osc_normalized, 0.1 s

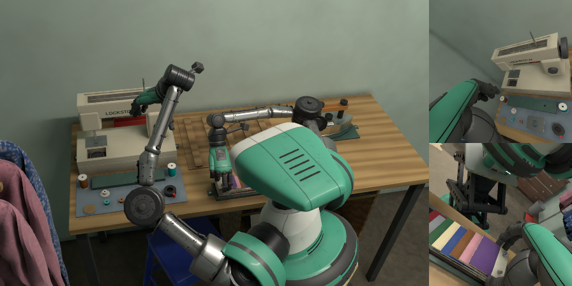R 410 -144 837, 1 1 -100, -77 64 0, 51, tips 15 14 125, 24 80 125, 6 80 125, -10 43 56, -22 41 51. L 549 26 1156, 0 0 -100, -100 0 0, 96, tips 15 12 123, 21 -106 124, 4 -106 125, -13 -107 122, -28 -104 102. Base. Camera -176 752 1986, 43 -61 -67, -80 -60 4

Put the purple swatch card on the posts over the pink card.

[0.000, 0.000, 0.000, 0.000, 0.000, 0.000, -0.05, 0.000, -0.032, 0.000, -0.001, 0.019, 0.001, -0.001, 0.019, 0.001, 0.000, 0.000, 0.000, 0.000, 0.000, 0.000, 0.000, 0.000, 0.000, 0.000, 0.000, 0.000, -1.00, 0.000, 0.000, 0.000, 0.000, 0.000, 0.000, 0.000, 0.000, 0.000, 0.000, 0.000, 0.000, 0.000, 0.000, 0.000, 0.000, 0.000, 0.000]
